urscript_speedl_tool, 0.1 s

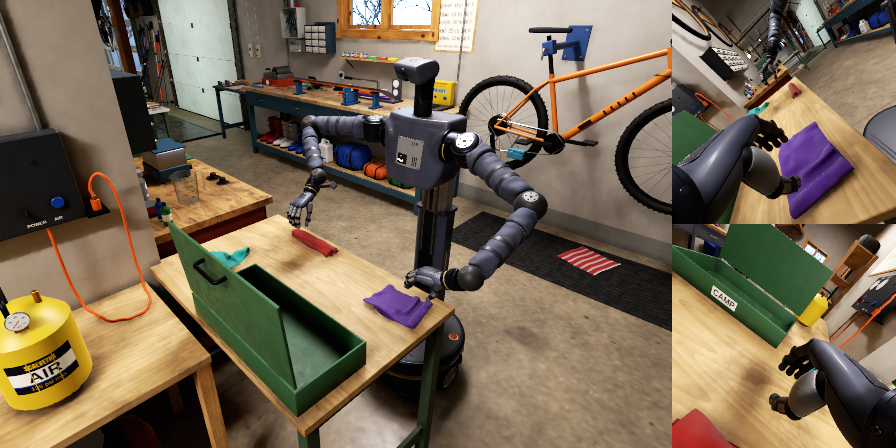R -160 780 1494, -9 95 -29, -59 -28 -76, 37, tips 15 21 124, 21 73 125, 4 73 125, -13 73 122, -27 75 109. L 259 816 1076, -26 93 28, 63 38 -68, 54, tips 15 -13 124, 21 -81 125, 4 -81 125, -12 -82 121, -27 -84 110. Base. Camera 926, -1 46 89, 100 2 0

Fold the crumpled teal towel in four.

speedl(in_tool([-0.146, 0.076, 0.008, 0.20, -0.22, 0.45]), a=5) # right
rq_move(156) # right
set_thumb([0.000, 0.000, 0.000]) # right
set_index([0.000, 0.000, 0.000]) # right
set_middle([0.000, 0.000, 0.000]) # right
set_ring([0.000, 0.000, 0.000]) # right
set_little([0.000, 0.000, 0.000]) # right
speedl(in_tool([0.000, 0.000, 0.000, 0.00, 0.00, 0.00]), a=5) # left
rq_move(111) # left
set_thumb([0.000, 0.000, 0.000]) # left
set_index([0.000, 0.000, 0.000]) # left
set_middle([0.000, 0.000, 0.000]) # left
set_ring([0.000, 0.000, 0.000]) # left
set_little([0.000, 0.000, 0.000]) # left
set_base([0.000, 0.000, 0.00])
